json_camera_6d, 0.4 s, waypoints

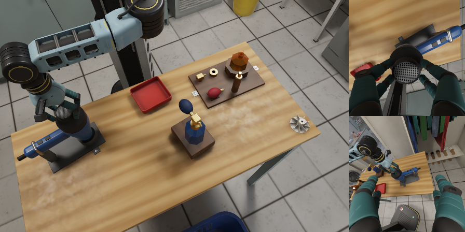R -589 -206 599, 54 81 23, -84 52 15, 112, tips 19 -66 131, 19 66 131, -19 66 131, -19 -66 131. L -325 -13 720, 5 46 89, -99 11 0, 52, tips 19 34 131, 19 -34 131, -19 -34 131, -19 34 131. Base. Camera 824, -4 -46 -89
{"right": {"position": [-0.589, -0.206, 0.599], "rotation": [-0.006, 0.274, -0.962, -0.841, 0.518, 0.153], "gripper": 0.112, "thumb": [0.019, -0.066, 0.131], "index": [0.019, 0.066, 0.131], "middle": [-0.019, 0.066, 0.131], "ring": [-0.019, -0.066, 0.131]}, "left": {"position": [-0.325, -0.013, 0.720], "rotation": [0.096, 0.883, -0.460, -0.994, 0.106, -0.004], "gripper": 0.052, "thumb": [0.019, 0.034, 0.131], "index": [0.019, -0.034, 0.131], "middle": [-0.019, -0.034, 0.131], "ring": [-0.019, 0.034, 0.131]}, "base": [0.000, 0.000, 0.000]}

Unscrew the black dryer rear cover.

{"right": {"position": [-0.589, -0.206, 0.599], "rotation": [-0.006, 0.275, -0.961, -0.841, 0.518, 0.154], "gripper": 0.112, "thumb": [0.019, -0.066, 0.131], "index": [0.019, 0.066, 0.131], "middle": [-0.019, 0.066, 0.131], "ring": [-0.019, -0.066, 0.131]}, "left": {"position": [-0.324, -0.014, 0.720], "rotation": [-0.844, 0.490, -0.217, -0.535, -0.740, 0.409], "gripper": 0.052, "thumb": [0.019, 0.034, 0.130], "index": [0.019, -0.034, 0.131], "middle": [-0.019, -0.035, 0.131], "ring": [-0.019, 0.034, 0.131]}, "base": [0.000, 0.000, 0.000]}
